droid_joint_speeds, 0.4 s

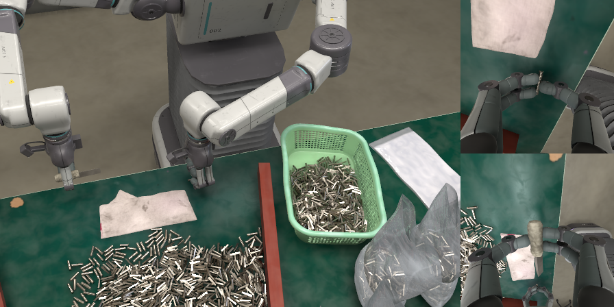R joints 8 113 3 89 -67 79 -1, 563 -539 106, 0 -1 -100, -100 -2 0, 14, tips 0 -18 129, 12 14 130, -12 14 129. L joints 111 -16 -93 52 -89 84 -100, 573 -234 16, 4 -5 -100, -98 -21 -3, 1, tips 0 11 129, 12 -5 131, -12 -8 130. Torso joints 89. Camera 1475 -463 1215, -61 21 -76, 28 96 5

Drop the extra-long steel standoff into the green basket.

[0.00, 0.00, 0.00, 0.00, 0.00, 0.00, 0.00, 1.00, 0.000, 0.000, 0.000, 0.000, 0.000, 0.000, 0.000, 0.000, 0.000, 0.09, -0.01, 0.06, -0.01, 0.04, 0.08, -0.03, 1.00, 0.000, 0.000, 0.000, 0.000, 0.000, 0.000, 0.000, 0.000, 0.000, 0.000]
